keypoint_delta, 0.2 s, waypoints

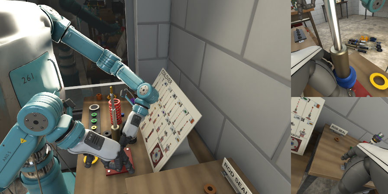R -95 409 328, 2 99 14, 99 0 -16, 72, tips 15 -12 123, 16 105 124, 6 44 74. L -106 524 534, -53 85 1, 0 -1 100, 45, tips 16 -6 125, 16 -89 125, 6 -43 68. Base. Camera 1329, 0 51 86, 100 0 0

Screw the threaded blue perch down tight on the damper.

R500500500504500499495500501t500500500i500500500m500500500 L494500527481500445540500449t499500500i499500500m500499505 B500500500
